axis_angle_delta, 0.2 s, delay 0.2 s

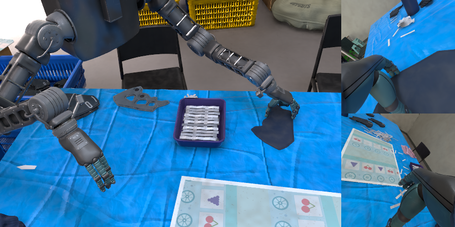R 500 -426 249, 0 0 -100, 100 0 0, 96, tips 15 -12 123, 21 106 124, 4 106 125, -13 107 122. L 669 323 13, 1 0 -100, -81 -58 -1, 89, tips 15 6 124, 24 -96 125, 7 -99 125, -10 -40 66. Camera 1074 -655 937, -55 51 -66, 73 68 -9

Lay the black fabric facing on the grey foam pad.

right position: -0.1 -0.1 0.0; rotation: -0.41 0.40 -0.82 0.1
left position: -0.3 -0.2 -0.5; rotation: -0.61 0.79 -0.01 1.1; gripper: 6.3; thumb: 0.1 -1.6 0.2; index: 0.0 0.9 0.1; middle: 0.0 0.9 0.1; ring: 0.0 0.0 -0.3
